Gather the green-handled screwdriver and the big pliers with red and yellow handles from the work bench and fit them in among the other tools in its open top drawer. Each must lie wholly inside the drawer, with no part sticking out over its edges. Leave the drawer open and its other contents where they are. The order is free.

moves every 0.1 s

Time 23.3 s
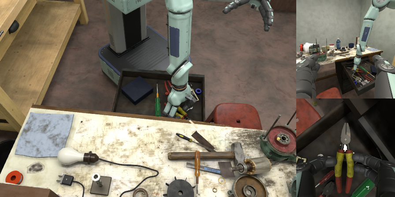C555 R539746398509598483424496435038t500467659i515525660m485531660e521593434 L607664467451507413413495549152t500592677i515409678m485409678e638576560

hold
hold
R500500500
hold
hold
Rt500507497i500493497m500494498
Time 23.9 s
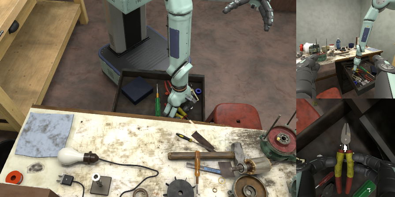C555 R539747398509598483424496435038t500467659i515525660m485531660e521594433 L607664467451507413413495549152t500592677i515409678m485409678e638576560

Rt500500499i500499500m500499500
R499498500t500499500i500501500m500501500
R499497501t500499500
Rt500499500i500502500m500501500
R500498500t500498500i500502500m500502500
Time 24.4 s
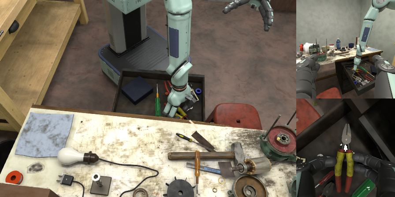C555 R539746398509598483424496435040t500466659i515526661m485532660e520593433 L607664467451507413413495549152t500592677i515409678m485409678e638576560

R501492500t500495502i500506500m500505504
R501484500t500495504i500510503m500506507
R500477500t500498502m500504505
R499473500m500501500
R499467501m500499498e512470520
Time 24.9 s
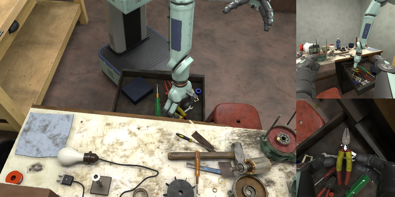C555 R539739398509598483424496435053t500461661i515535663m485538666e523586437 L607664467451507413413495549152t500592677i515409678m485409678e638576560

R500463503t500499502i500502502m500501500e511469521
R501470503498500499500t500495508i500504506m500505506e493472506
R499482504498500498500t500493512i500504510m500508512e472479487
R496490506498500498500t500491513i500506511m500504510e454486473
R498488504497500498500t500493508i500505507m500507508e448490471
